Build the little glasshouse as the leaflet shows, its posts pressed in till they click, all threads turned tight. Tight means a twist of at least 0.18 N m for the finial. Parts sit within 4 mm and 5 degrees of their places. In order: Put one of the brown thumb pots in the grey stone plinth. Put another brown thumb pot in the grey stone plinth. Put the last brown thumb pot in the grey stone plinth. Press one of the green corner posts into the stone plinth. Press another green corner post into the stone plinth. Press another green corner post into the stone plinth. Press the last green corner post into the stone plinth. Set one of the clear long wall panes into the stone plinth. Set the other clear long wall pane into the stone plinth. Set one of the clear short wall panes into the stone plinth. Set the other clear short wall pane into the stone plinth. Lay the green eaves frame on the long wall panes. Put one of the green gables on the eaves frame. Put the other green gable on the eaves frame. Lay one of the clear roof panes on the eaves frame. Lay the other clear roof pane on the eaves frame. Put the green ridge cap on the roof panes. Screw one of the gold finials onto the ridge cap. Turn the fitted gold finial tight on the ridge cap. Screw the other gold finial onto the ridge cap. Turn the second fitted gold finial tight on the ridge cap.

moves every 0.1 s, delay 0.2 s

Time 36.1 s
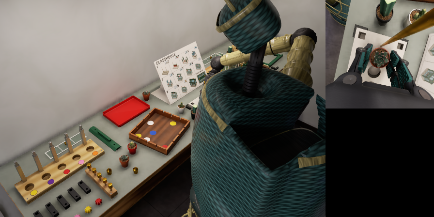C538 R567764608476594476430500571048e671648572

R500509499
R499505500500500500512
hold
hold
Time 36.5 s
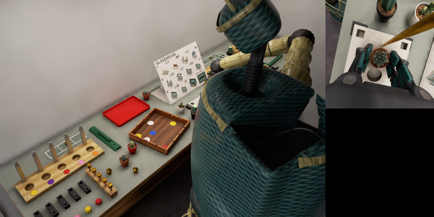C538 R567768608476594476430500571048e670649572

hold
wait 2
R500489499
R500478499500500500508e507492496
R499465499e510488494
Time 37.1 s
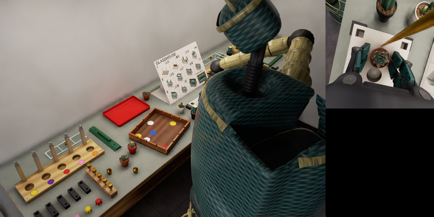C538 R567768609476594476430500571060e670649572

R500456499e512483492
R499449500e513482491
R499447500e512482491
R498446500e509481492
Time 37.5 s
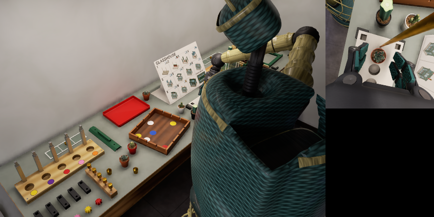C538 R567752608475594477430499571068e676642569

R497447500e508481492
R494447500e505483494
R491448501499502500500e501483496
R487452503500509500500e498482497
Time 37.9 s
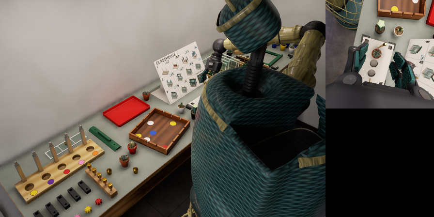C538 R566728609475594477430499571068e680634565

R483457504500515500500e497482497
R480463504499517500500e494483499
R478469505499518500500e491484501
R475475506500519500500e489484502
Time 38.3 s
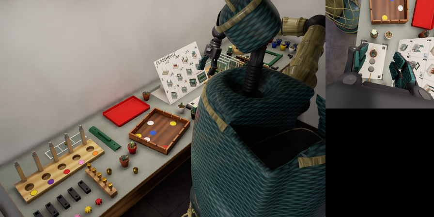C538 R561708610472594481442499581068e679626564

R475480505500519500500e486485503
R474484505500518500500e484485504
R475488506500518500500e483485504
R474490506500518500500e482484504
